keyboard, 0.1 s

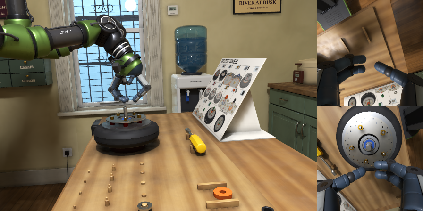R -96 139 823, 0 100 0, -97 0 25, 16, tips 0 -17 129, 12 16 131, -12 16 131. L -139 116 1153, 0 100 0, 42 0 91, 16, tips 0 17 129, 12 -16 131, -12 -16 131. Base. Camera 284, -1 18 98, 100 4 0

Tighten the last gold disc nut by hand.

R> a4 r1 q4
